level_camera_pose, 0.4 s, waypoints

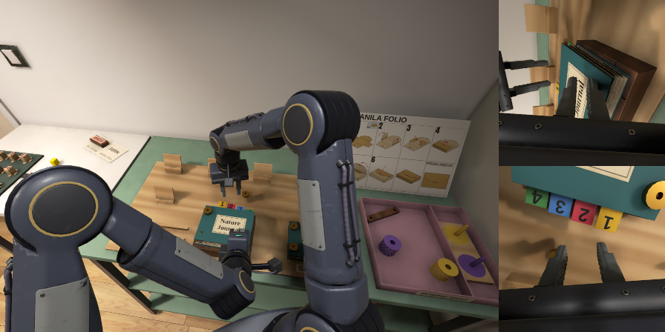R -60 615 489, 0 100 0, -98 0 -18, 37. L -22 607 326, 5 56 83, -3 83 -56, 12. Base. Camera 714, 0 71 70, 100 0 0
R485654372500600500402500482037 L494652332505556583497583444012 B500500500

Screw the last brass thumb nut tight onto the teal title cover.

R495659382500600499412499453037 L494653332505557582497582443013
